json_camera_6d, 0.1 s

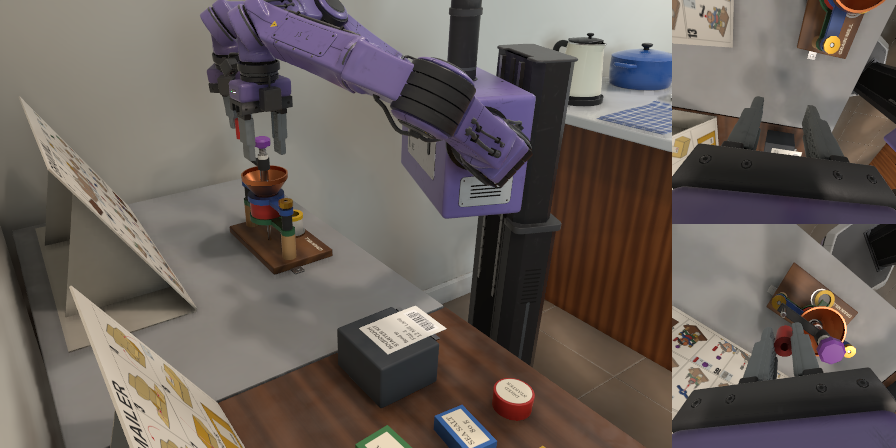R -204 -221 1217, 6 81 58, 97 8 -21, 22. L -126 -132 997, 1 90 44, 84 -25 49, 49. Base. Camera 613, -2 -90 -44
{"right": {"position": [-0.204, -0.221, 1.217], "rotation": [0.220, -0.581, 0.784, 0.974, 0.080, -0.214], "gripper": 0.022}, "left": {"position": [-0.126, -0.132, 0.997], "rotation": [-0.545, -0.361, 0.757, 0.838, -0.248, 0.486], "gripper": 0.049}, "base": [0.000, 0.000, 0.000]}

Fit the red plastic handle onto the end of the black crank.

{"right": {"position": [-0.199, -0.225, 1.231], "rotation": [0.220, -0.581, 0.784, 0.974, 0.080, -0.214], "gripper": 0.000}, "left": {"position": [-0.126, -0.132, 0.997], "rotation": [-0.545, -0.361, 0.757, 0.838, -0.248, 0.486], "gripper": 0.049}, "base": [0.000, 0.000, 0.000]}
